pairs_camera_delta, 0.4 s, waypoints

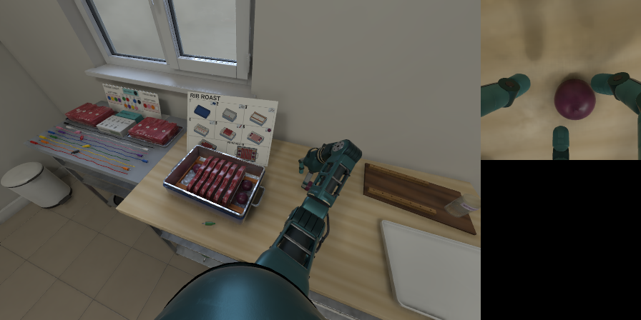R 292 81 749, -1 66 75, 42 69 -59, 68, tips 0 -43 152, 37 21 153, -37 21 153. Base. Head 0 47. Camera 639, 0 -68 -73

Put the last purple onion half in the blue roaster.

position x=+0 y=+14 z=+15 rotation rx=+0.7 ry=+0.1 rz=-0.1 grip=+1 index index_x=+0 index_y=+0 index_z=+0 middle middle_x=+0 middle_y=+0 middle_z=+0 | base forward=+0 left=+0 turn_left=+0.0
